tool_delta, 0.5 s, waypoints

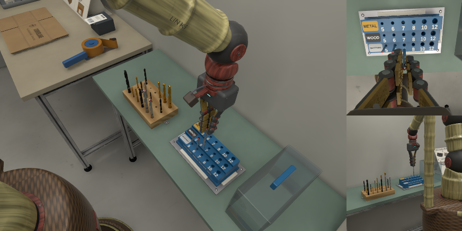R 101 520 383, 0 100 -1, 60 0 -80, 5. Camera 1576, -1 77 64, 100 1 0

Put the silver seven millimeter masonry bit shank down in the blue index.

R501500542500500500495
